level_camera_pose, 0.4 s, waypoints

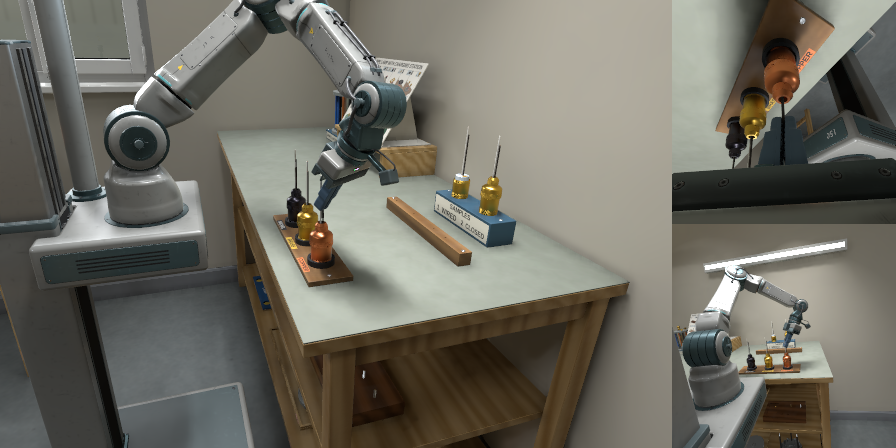R -19 290 793, -40 86 31, -61 0 -79, 2. Base. Camera 432, 1 39 92, 100 -2 0
R495572448460586531439500421002 B500500500

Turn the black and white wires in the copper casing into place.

R495572448473586543415500447000
